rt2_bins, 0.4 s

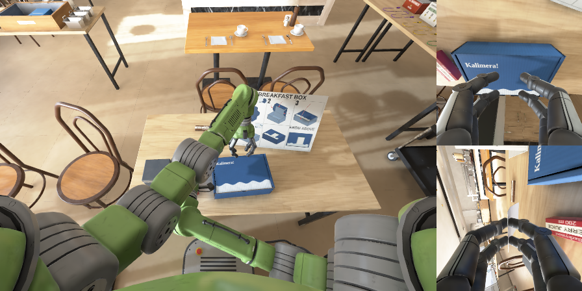R 426 113 176, 91 7 -40, -40 -3 -92, 0, tips 19 -6 146, 18 5 145, -18 4 145, -18 -7 146. L 502 -103 162, -34 -3 -94, 10 -99 0, 35, tips 19 26 146, 18 -25 147, -18 -25 147, -18 25 147. Base. Head 0 57. Camera 103 0 828, 54 0 -84, 0 -100 0

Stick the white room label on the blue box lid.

0 130 52 131 126 143 130 255 128 128 128 128 128 128 128 128 128 128 128 128 128 128 128 128 128 128 184 128 128 128 128 128 128 128 128 128 128 128 128 128 128 128 128 128
